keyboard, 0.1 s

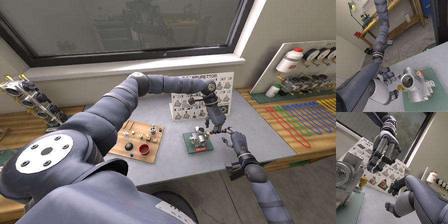R 318 560 326, -13 70 70, 8 -70 71, 23, tips 15 28 124, 23 65 125, 6 66 125, -10 41 66, -22 39 59. L 224 503 333, 2 100 1, -47 0 89, 22, tips 15 -28 124, 24 -66 125, 6 -65 125, -10 -40 66, -21 -39 60. Base. Head 32 48. Camera 633, 0 74 67, 100 0 0

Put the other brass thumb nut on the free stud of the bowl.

R> x1 L> r4 thumb 0 1 0 index 0 -1 0 middle 0 -1 -1
